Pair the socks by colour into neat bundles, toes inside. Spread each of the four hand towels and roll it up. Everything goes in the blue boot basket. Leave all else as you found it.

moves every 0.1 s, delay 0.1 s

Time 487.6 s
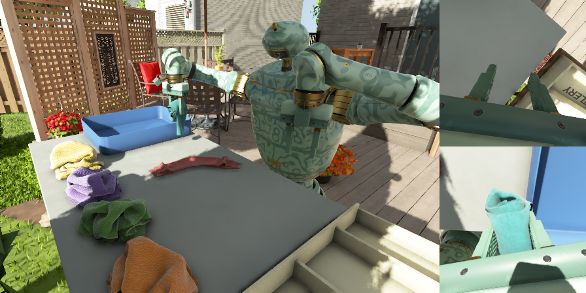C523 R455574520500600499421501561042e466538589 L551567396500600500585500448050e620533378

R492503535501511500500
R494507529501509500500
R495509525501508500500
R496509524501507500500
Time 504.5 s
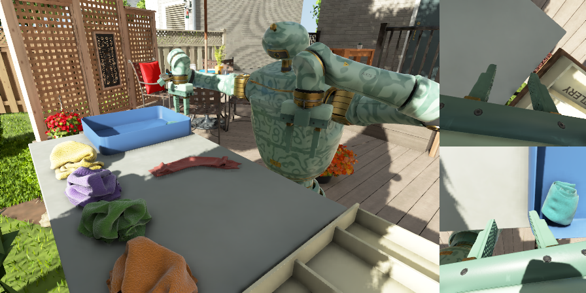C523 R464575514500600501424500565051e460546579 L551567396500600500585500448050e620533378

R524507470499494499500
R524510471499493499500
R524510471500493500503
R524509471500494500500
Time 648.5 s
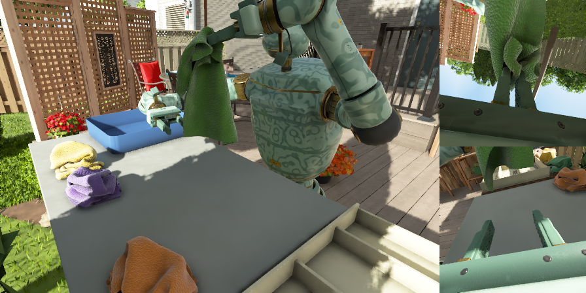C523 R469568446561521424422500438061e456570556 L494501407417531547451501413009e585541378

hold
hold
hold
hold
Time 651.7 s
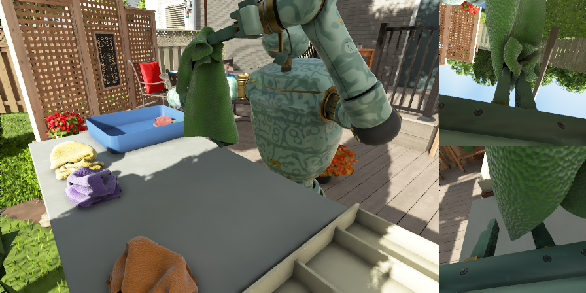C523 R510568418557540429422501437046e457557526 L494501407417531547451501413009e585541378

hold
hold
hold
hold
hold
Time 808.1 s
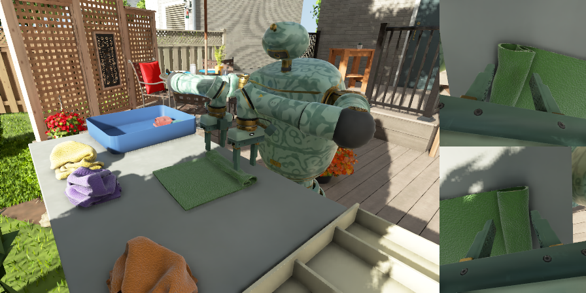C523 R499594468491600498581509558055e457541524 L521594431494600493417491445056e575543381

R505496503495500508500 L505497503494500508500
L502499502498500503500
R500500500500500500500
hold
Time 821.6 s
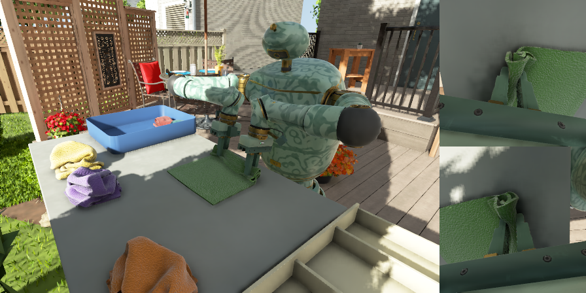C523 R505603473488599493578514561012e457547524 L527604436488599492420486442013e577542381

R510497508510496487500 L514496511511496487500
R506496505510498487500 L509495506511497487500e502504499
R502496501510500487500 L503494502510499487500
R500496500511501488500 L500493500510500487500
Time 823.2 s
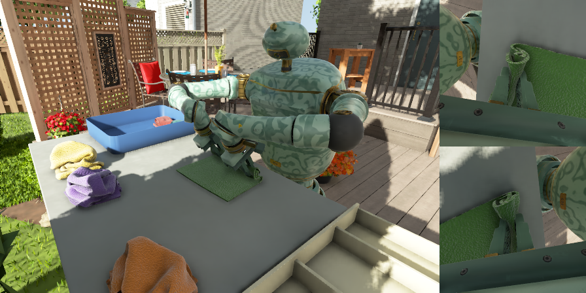C523 R503602472541585534566447553011e458553521 L526602435541585534433553447013e569547384

hold
hold
R500500500
R500500500500500500510 L500500500500500500510
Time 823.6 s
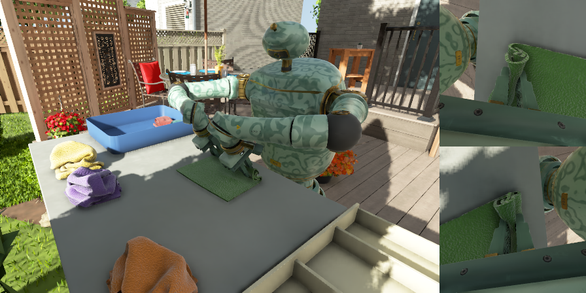C523 R503602471541585534567447552011e458553521 L525603434541585534433553448013e569547384

R499499499499499501503 L499500499500500501500
R498498498497498501500 L498499498499500502500
R498497497497498502507 L498498498498500503500
R497497498497498502514 L497497498498500503508
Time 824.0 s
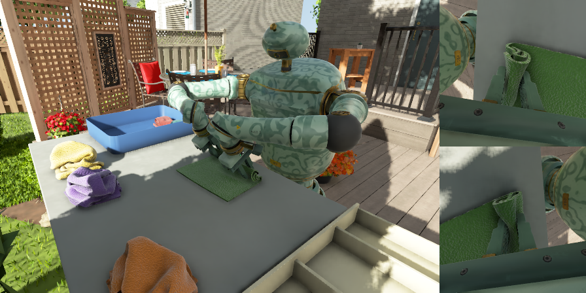C523 R502602470539586533566449555017e458552521 L524603434539586533432551447023e569547384

R497497498497498502500 L497498498498500503500
R497496497496498502510 L497497498497500504510
R495489495494499507500 L495490496494500508500
R493483495491500512506 L494483495490499512506
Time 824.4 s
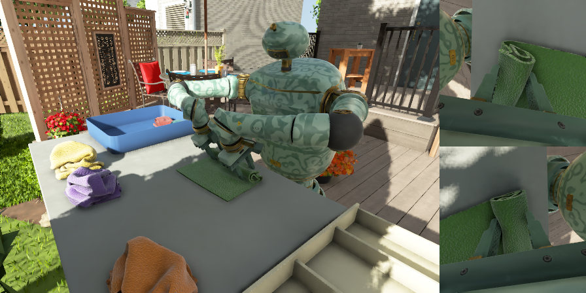C523 R501600469535589529566455559039e458549521 L523601432534589530430545445041e570545383

R498485498488500514500 L498485499489499514500
R504492503488499514507 L504492503489500514506
R506494504489499514500 L506494505488500514500
R506494505489500514506 L506494505488499514506
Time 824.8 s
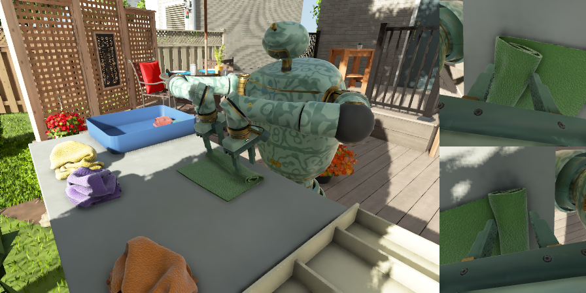C523 R500595469515598513573480565052e457544525 L522596432514598514423519439053e575540382

R506493505489500514500 L506494505489500514500
R506493505489500514507 L506493505489500514506
R507493504489499514500 L506493505489500514500
R506493504490499513500 L506493505490499513500
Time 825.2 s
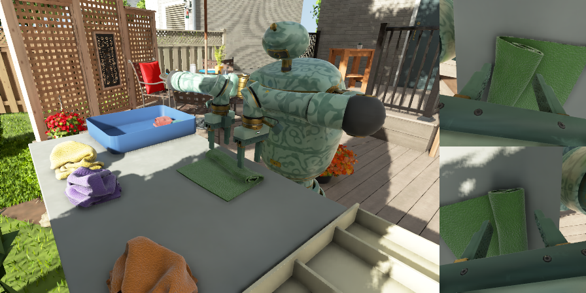C523 R503593471493600496574508566065e457539526 L525593434492600496422491438065e578535381

R504495503494500508500 L504495503494500508500
hold
hold
hold
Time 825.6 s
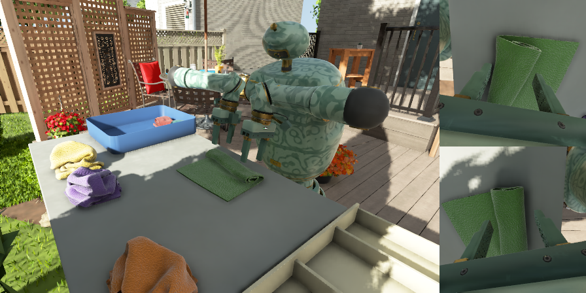C523 R504591472483598488573521565065e458537525 L526592435482598489424479439065e579533382

L491503492503499494484
L481505484506499489469
L477507481508500488500
L476506481508500489484
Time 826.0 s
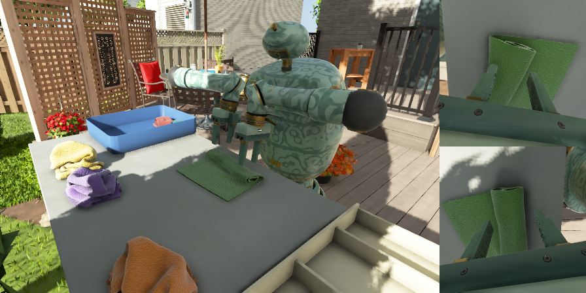C523 R504591472483598488573520566065e458537525 L520593431493600495423491437034e576537382

L477505481508500489500
L479506483507500490500
L486510489504500493500
L495514496501500498497
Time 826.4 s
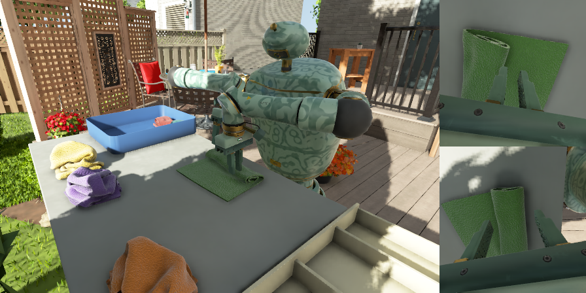C523 R504591472483598488573520566065e458537525 L511597423509599506423511437018e570541384

L499516499500500500500
L499515499501500500500
L499512500501500499500
L500508500502500498500
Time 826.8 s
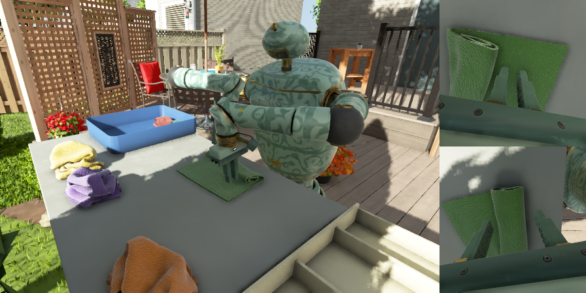C523 R504591472483598488573520566065e458537525 L510604422511599508423514438015e569545384

L501505500502500497500
L501505501502500497503
L501503501501500499500
L501501501499500501506
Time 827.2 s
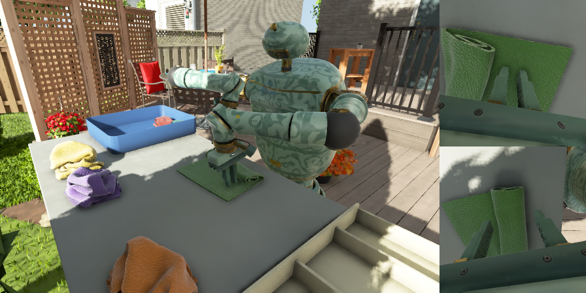C523 R504591472483598488573520566065e458537525 L510606422515598511424519438018e568547385

L502501502498500502500
L502501502498500503505
L503500502
L503501502499500502506
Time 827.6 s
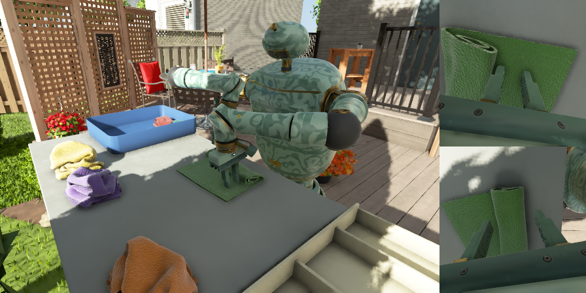C523 R504591472483598488573520566065e458537525 L510606423512599508423515438027e569547384

L503501502498500502500
L504501503498500502507
L504500503
L504501503499500501507
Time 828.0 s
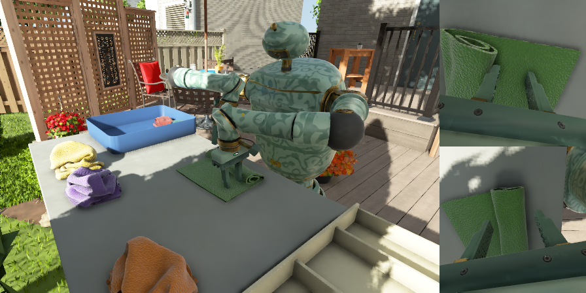C523 R504591472483598488573520566065e458537525 L512606424509599506423511438040e570546383

L504501503499500501500e502504499
L504500503499500501506
L504500503
L503501502499500501507
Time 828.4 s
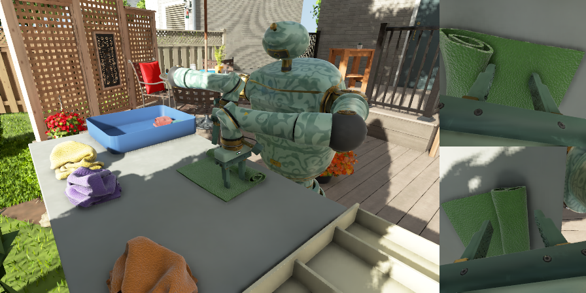C523 R504591472483598488573520566065e458537525 L513606425507600505422508437053e571547383

L504501503
L504501503
L502500502500500500500
hold
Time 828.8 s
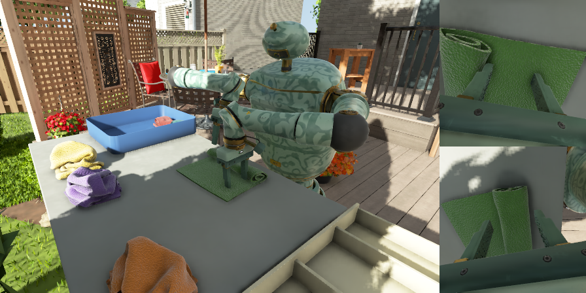C523 R504591472483598488573520566065e458537525 L514606425506600503422507437060e572547383

hold
R501501500499500501500 L501490501499500502497
R502502499499501501497 L501479500497500504500
R503502499499502501500 L501475500497500505500
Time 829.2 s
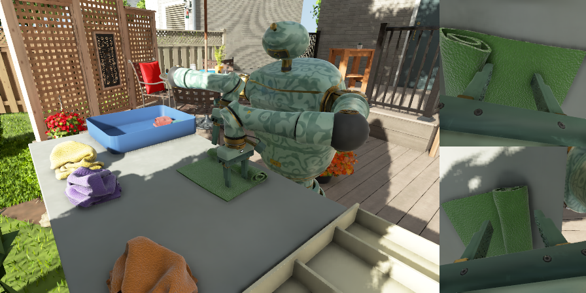C523 R504592471482598488573521565063e458537524 L514603425504600502422504437057e573544382

R502502499 L502477501497501506500
R501503499499500501500 L511486507495501506500
R501503500 L520495515494500507503
R501503501500500501500 L525500518494500507500
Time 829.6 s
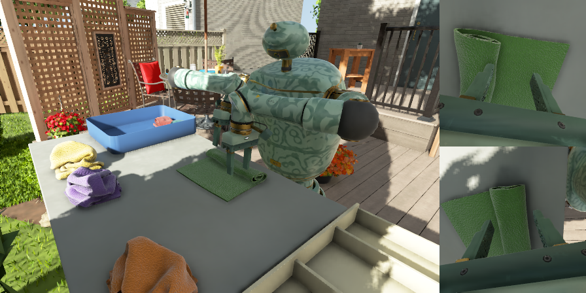C523 R504593471481597487573523564062e458538523 L517596428494600496422493438057e577538381

R501504501 L526501518495500507500
R500504500499500501500 L525501518495500507500
R500504500499500501497 L523502517495500506500
R500511501 L515509512497500503500
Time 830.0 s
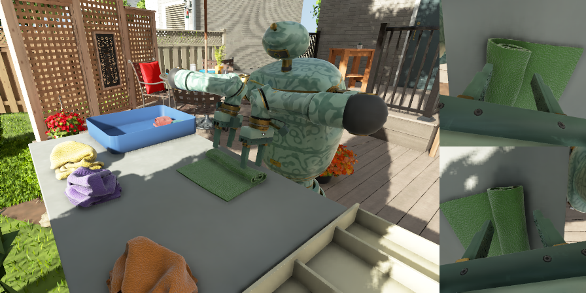C523 R505595471480597486573524564062e458539523 L528596435483598487424479439060e578535382

R500519500 L505518504
R500522499 L500522500
R500520500500500500493 L500520500500500499492
R499511500499500501500 L500511500499500501500
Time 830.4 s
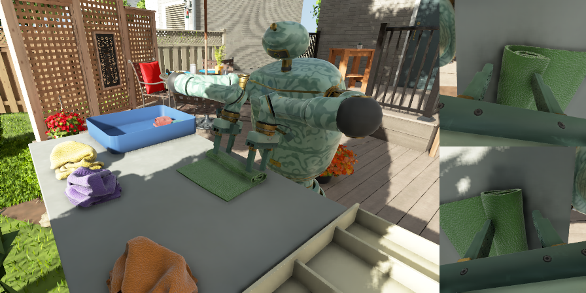C523 R504603471480597486573524564052e458544522 L531604437481597486424477439060e576540382

R498503499498500502493 L499504499498500503489
R498501498497500503500 L498502498497500503500
R498501498497500504492 L497501498497500503491
R497501498497500504500 L496502497497500503490
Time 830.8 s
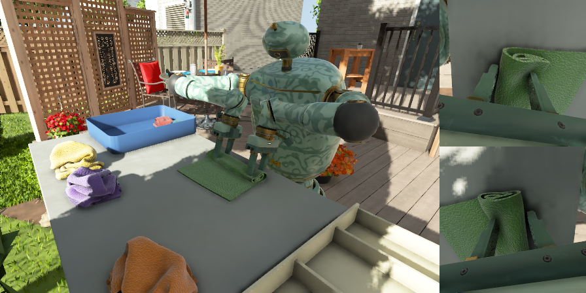C523 R504604470476596483572529563038e458544521 L530605437477596482425471440037e575540382

R497500498498500503493 L498502498498500503495
R497500499498500502500 L498501498498500503500
R498500499499500502494 L498501498499500502492e500505499
R498500498499500502500 L497501498499500501500e500505499
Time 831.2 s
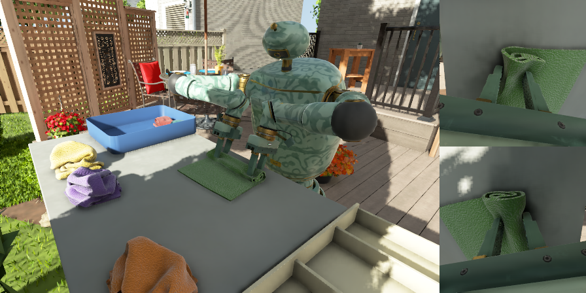C523 R503604469472594479571535562027e459543520 L529605436472594479427465441026e574541382

R497500498499500502492 L498501497499500501493
R497500499499500502500 L498500498498500501500
R497500499499500502500 L498501498498500501500
hold
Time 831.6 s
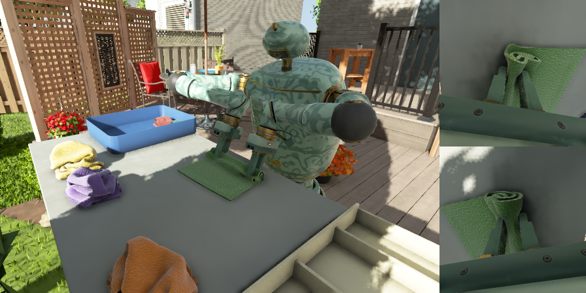C523 R502604469469593477570538561021e459542520 L528605435470593476428462442020e574541382

R499501500
R499501500500500500493 L500502499500500500494
hold
R499501500 L500502499
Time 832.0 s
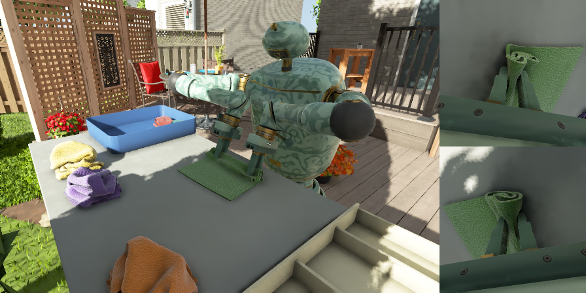C523 R501604468469592477569539561016e459542520 L527605435469592476428461442017e574541382

R499501500500500500493 L500501499500500499492
hold
L500502499
R500501500501500500500
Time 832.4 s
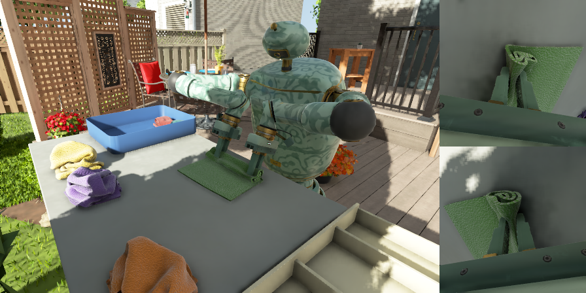C523 R501603468469592476569539561013e459542521 L527604435470592476428461442013e574540382

hold
hold
R503501503504501496500 L503501502504500496500
R506500506507501491500 L506500504508500492500
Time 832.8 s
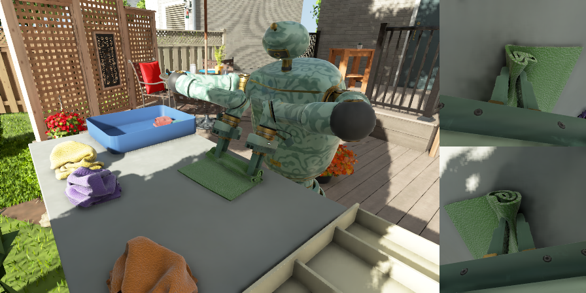C523 R501603468469592477570538561013e459542520 L527604435470593477428462442013e575540382

R507500507509502489500 L508500506510500490500
R508499507509502489500 L508499507510500489500
R508499506509501488500 L508499506510501488500
R507498506510500487500 L508499506511501487500
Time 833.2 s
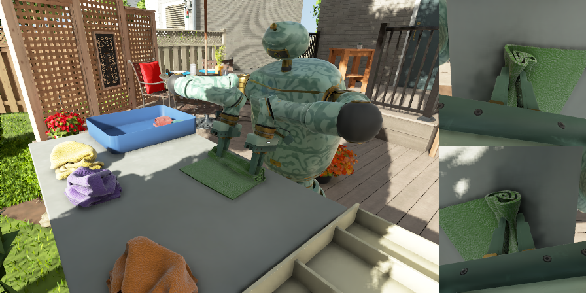C523 R504603470484598490575519563013e458546523 L530604437484598489424481438013e577541381

R507497506510500487500 L508499505511500487500
R506497506510500487500 L507497505510500487500
R504496504510501488500 L504496504510500487506
R501495501510501488500 L501494502511500487500
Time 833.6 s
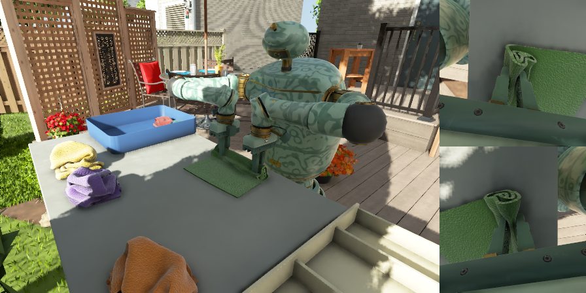C523 R507602473503600504577495564013e457549524 L533602439502600504422504438013e578541380

R500495500510500487500 L501493500511501488500
R500495500510500488500 L500493500510501488500
R499497500509500489500 L499495500509500488500
R498499498509500489500 L498498498509500489500
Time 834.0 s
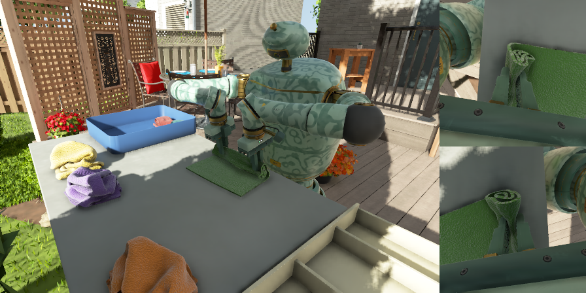C523 R507599472521596519574472561012e457550523 L533600439521596519425528441012e577542381

R497500498509501489500 L497500498509500490500
R497501498508501490500 L497501497508501490500
R494502496506500492500 L494503495507501491500
R491503493505500494500 L491505493505500494500
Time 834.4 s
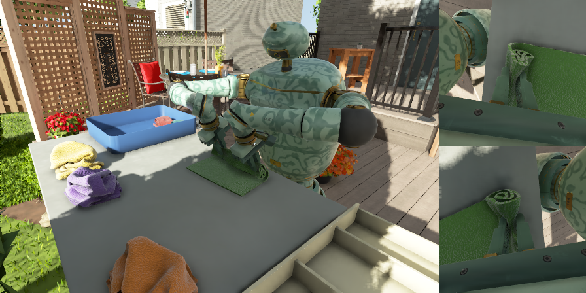C523 R505600471536588531568453556012e458552521 L531600438536588531430547446012e573544382

R491504493503500497500 L492505493502500497500
R493503495501500499500 L494504495501500498500
R494503496500500500500 L495505495
R494503496500500500500 L495505495
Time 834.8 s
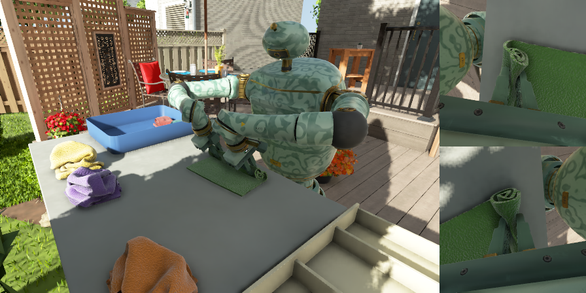C523 R502601468540585534566447554013e459552519 L527601435541584535433554448013e571546383

R496503497 L497504496
hold
R500501500500500501500
hold
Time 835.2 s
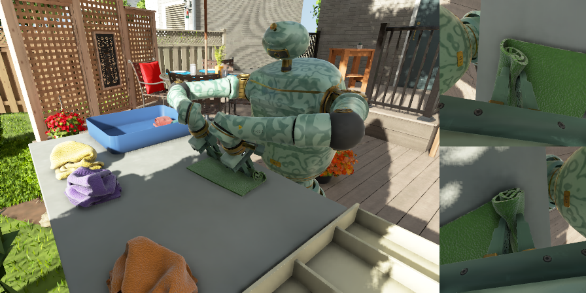C523 R500601467541585535565447554013e459552518 L526602434540584535433553448013e570546384

R500501500500500501510 L501502499499500500510
R499500499499500502504 L500501499498500501504
R498499498498501503508 L498499498498500502500
R498498498498501503500 L498497498497500503500
